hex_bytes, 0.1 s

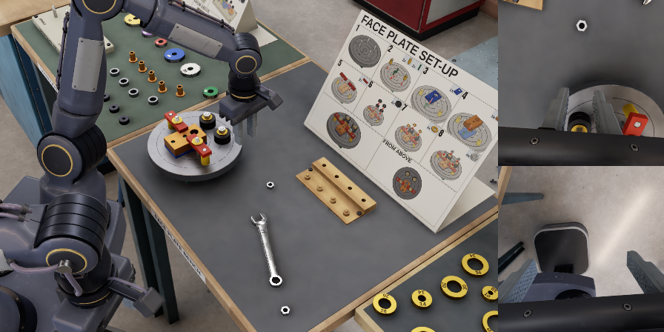R -197 736 414, 0 100 0, -35 0 -94, 110. L -19 927 1035, 0 100 0, -73 0 -68, 29. Base. Camera 1046, -1 70 71, 100 1 0

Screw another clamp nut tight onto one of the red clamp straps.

8008008008008008000008EE81C86280980366DBD2800800800
